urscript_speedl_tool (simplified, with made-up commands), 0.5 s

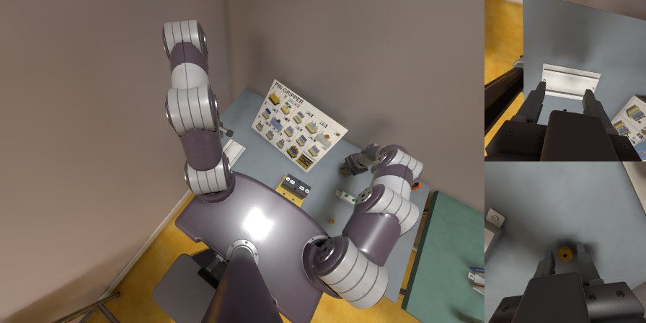R 550 885 310, 0 100 -1, -26 0 97, 40. L -132 765 426, 0 100 1, 57 -1 82, 66. Base. Camera 913, 0 92 38, 100 0 0

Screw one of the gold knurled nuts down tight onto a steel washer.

right: speedl(in_tool([-0.001, 0.000, 0.008, -0.01, 0.00, 0.00]), a=5)
right: rq_move(255)
left: speedl(in_tool([0.000, 0.000, 0.000, 0.00, 0.00, 0.00]), a=5)
left: rq_move(77)
set_base([0.000, 0.000, 0.000])
